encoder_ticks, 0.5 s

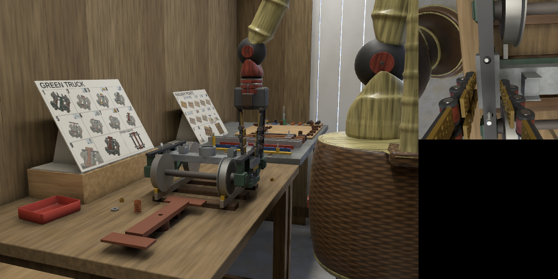R joints 1 -10 41 122 0 27 -91, 372 -4 152, 0 0 -100, 100 0 0, 32. Torso joints 259. Base. Camera 62 1103 364, 37 -92 -16, -93 -37 -1
2058,1937,2517,3431,2048,2354,1014,32,259,0,0,2048

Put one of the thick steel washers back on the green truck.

2088,1904,2470,3432,2047,2432,1027,32,259,0,0,2048
